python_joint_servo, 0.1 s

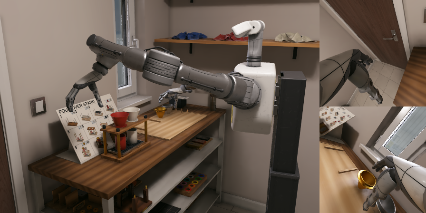R joints 17 75 -18 81 106 -32 -35, 660 -618 969, 35 11 -93, 88 29 37, 104, tips 9 -10 133, 26 112 135, 7 112 135, -11 43 77. L joints 97 77 -81 85 -107 87 -107, 676 408 1229, 0 0 -100, -71 -71 0, 104, tips 9 10 133, 25 -112 135, 7 -113 135, -11 -113 131. Torso joints 782. Base. Camera -7 1433 1564, 32 -91 -27, -94 -33 -1
right.servo_j([0.294, 1.316, -0.320, 1.410, 1.855, -0.556, -0.607])
right.gripper.move(0.104)
right.move_thumb(0.009, -0.010, 0.133)
right.move_index(0.026, 0.112, 0.135)
right.move_middle(0.007, 0.112, 0.135)
right.move_ring(-0.011, 0.043, 0.077)
left.servo_j([1.697, 1.352, -1.406, 1.492, -1.872, 1.517, -1.876])
left.gripper.move(0.104)
left.move_thumb(0.009, 0.010, 0.133)
left.move_index(0.025, -0.112, 0.135)
left.move_middle(0.007, -0.113, 0.135)
left.move_ring(-0.011, -0.113, 0.131)
torso.move(0.782)
base.move(0.000, 0.000, 0.000)

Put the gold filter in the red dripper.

right.move_thumb(0.009, -0.009, 0.134)
right.move_index(0.026, 0.111, 0.135)
right.move_ring(-0.011, 0.044, 0.072)
